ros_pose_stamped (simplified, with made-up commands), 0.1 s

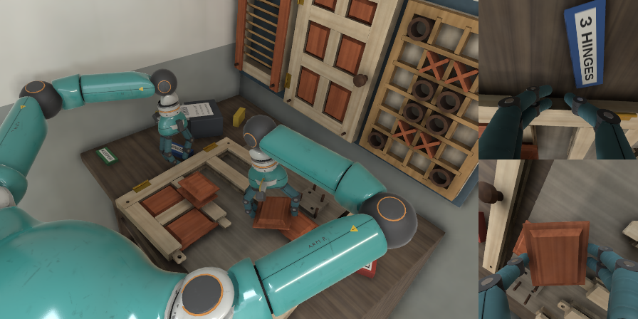R 441 -243 70, 3 -23 -97, -16 96 -23, 84, tips 0 -52 146, 12 50 147, -12 49 147. L 558 81 35, -8 -20 -98, 93 -38 0, 18, tips 0 18 146, 12 -17 147, -12 -17 147. Base. Camera -165 -346 742, 72 24 -65, 36 -93 6
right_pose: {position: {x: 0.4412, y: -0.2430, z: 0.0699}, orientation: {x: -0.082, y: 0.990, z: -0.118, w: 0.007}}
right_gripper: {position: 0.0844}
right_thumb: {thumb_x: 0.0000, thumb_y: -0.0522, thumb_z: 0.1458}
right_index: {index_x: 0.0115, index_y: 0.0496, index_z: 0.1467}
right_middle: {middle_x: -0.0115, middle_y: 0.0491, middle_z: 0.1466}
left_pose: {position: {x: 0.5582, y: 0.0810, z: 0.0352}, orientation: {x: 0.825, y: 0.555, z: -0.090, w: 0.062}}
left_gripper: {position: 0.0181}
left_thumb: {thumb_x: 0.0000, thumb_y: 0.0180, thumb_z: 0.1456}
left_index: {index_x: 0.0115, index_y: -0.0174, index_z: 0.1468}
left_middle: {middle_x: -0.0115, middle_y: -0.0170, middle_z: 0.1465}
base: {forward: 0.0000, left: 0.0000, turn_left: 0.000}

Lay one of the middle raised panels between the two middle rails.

right_pose: {position: {x: 0.4360, y: -0.2299, z: 0.0701}, orientation: {x: 0.048, y: 0.988, z: -0.149, w: -0.011}}
right_gripper: {position: 0.0697}
right_thumb: {thumb_x: 0.0000, thumb_y: -0.0373, thumb_z: 0.1456}
right_index: {index_x: 0.0115, index_y: 0.0386, index_z: 0.1467}
right_middle: {middle_x: -0.0115, middle_y: 0.0371, middle_z: 0.1464}
left_pose: {position: {x: 0.5581, y: 0.0809, z: 0.0351}, orientation: {x: 0.825, y: 0.555, z: -0.090, w: 0.062}}
left_gripper: {position: 0.0182}
left_thumb: {thumb_x: 0.0000, thumb_y: 0.0179, thumb_z: 0.1451}
left_index: {index_x: 0.0115, index_y: -0.0178, index_z: 0.1467}
left_middle: {middle_x: -0.0115, middle_y: -0.0172, middle_z: 0.1461}
base: {forward: -0.0001, left: -0.0002, turn_left: 0.000}
